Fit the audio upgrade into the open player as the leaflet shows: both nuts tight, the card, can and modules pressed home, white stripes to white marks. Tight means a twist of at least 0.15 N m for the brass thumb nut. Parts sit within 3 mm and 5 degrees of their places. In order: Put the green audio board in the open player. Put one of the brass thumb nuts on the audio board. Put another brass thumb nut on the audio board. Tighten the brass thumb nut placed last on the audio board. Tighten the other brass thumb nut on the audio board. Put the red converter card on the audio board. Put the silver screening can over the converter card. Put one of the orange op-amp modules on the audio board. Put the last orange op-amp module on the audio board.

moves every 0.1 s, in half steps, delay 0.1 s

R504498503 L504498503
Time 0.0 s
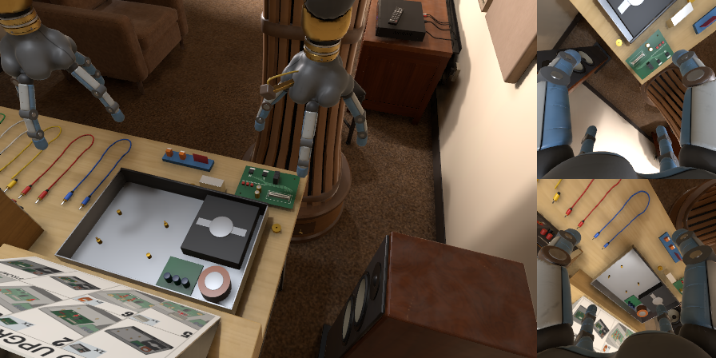C552 R389616387500600500598500480195t500390679i609500679m500609679r391500679e390551491 L520619373500600500402500520195t500610679i610500679m500390679r390500679e512556477

R522494501500502500500t500506500i494500500m500494500r506500500 L522494503498500502500
R551488500500504500500t500512500i489500500m500489500r511500500 L553484503491500502500
R580484500500504500500t500511500i489500500m500489500r511500500 L583476503487500503500
R598482500500504502500t500508500i489500500m500489500r511500500 L600470502485500503500
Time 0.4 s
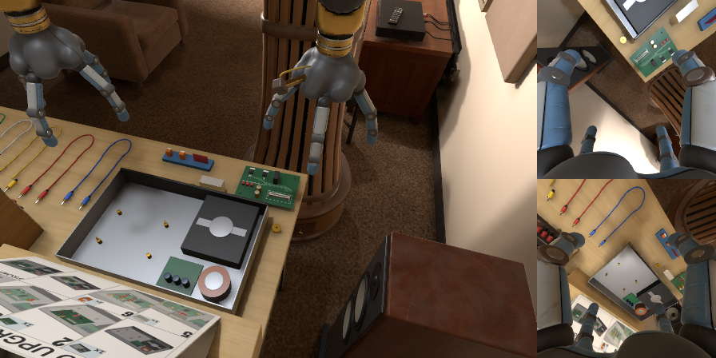C552 R396615387500600500598500478181t500400679i600500679m500600679r400500679e391552491 L527617373499600496402500520195t500610679i610500679m500390679r390500679e513558479

R606482500500506500500t500505500i489500500m500489500r511500500 L608470502483500503500
R605482497500508500500t500505500i489500500m500489500r511500500 L608470502483500503500
R603482497500506500500t500506500i489500500m500489500r511500500e519508469 L606470502485500503500
R602482499500506500500t500507500i489500500m500489500r511500500e499488465 L606470502485500503500
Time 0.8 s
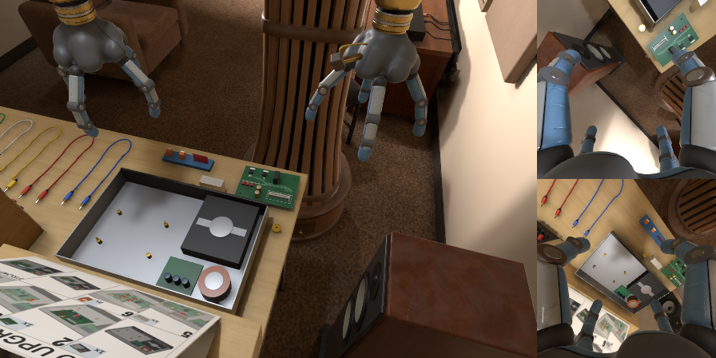C552 R421610386499600499596500473157t500409679i585500679m500585679r415500679e398558487 L553610373496598482402500520195t500610679i610500679m500390679r390500679e522566481

R602482499502506498500t500508500i489500500m500489500r511500500e486474458 L606470502483500505500
R604480499500506498500t500509500i489500500m500489500r511500500e478458448 L608470502483500505500
R606480500500506498500t500509500i489500500m500489500r511500500e489466445 L608470502483498503500
R604480499500506498500t500509500i488500500m500488500r512500500e498472440 L608472502483498503500
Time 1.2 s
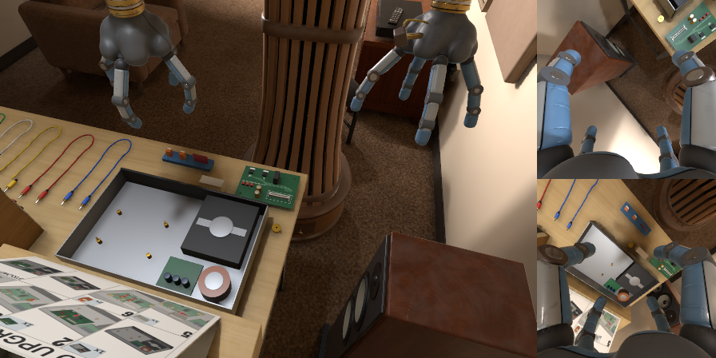C552 R443606385499600500595501468132t500420679i572500679m500572679r428500679e396551477 L576603373493595469402500520195t500610679i610500679m500390679r390500679e530570479

R606482500500506498500t500509500i488500500m500488500r512500500e509478437 L607472504483500503500
R605480497500506498500t500509500i488500500m500488500r512500500e512472433 L610470503483500503500
R605480497500506498500t500511500i487500500m500487500r512500500e521474431 L610470503483500503500
R604480499500506498500t500512500i487500500m500487500r513500500e530482433 L608470502483500505500
